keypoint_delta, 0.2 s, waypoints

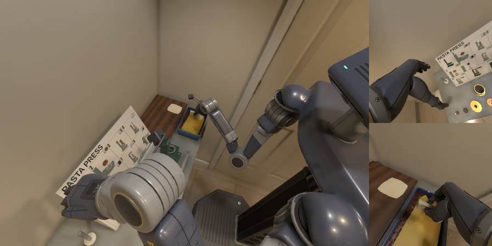R 160 749 759, -28 95 11, 34 -1 94, 0, tips 16 33 123, 17 51 124, 7 45 63, -10 43 56, -22 42 51. L -123 417 121, 0 100 0, 97 0 -26, 96, tips 15 12 123, 21 -106 124, 4 -106 125, -13 -107 122, -28 -104 102. Base. Camera 1603, 9 74 66, 99 -12 0

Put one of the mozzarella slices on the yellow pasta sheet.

R500500500500500499500500499t500503499i500498499m500500500r500500500l500500500 L500500500500500500500500500 B500500500
